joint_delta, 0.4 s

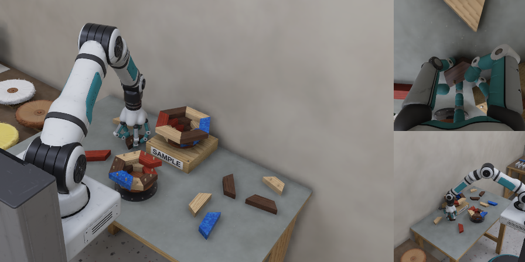R joints -21 56 82 0 42 118, 634 223 20, 0 0 -100, -11 -99 0, 45, tips 0 -28 150, 26 -8 108, 18 26 149, -19 26 149, -25 -9 108. Torso joints 756. Base. Camera -457 -633 1048, 72 38 -58, 52 -85 8

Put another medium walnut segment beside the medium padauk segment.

R500468515500517500485t500505501i500500500m499497500r502498500l500500500 B500500500
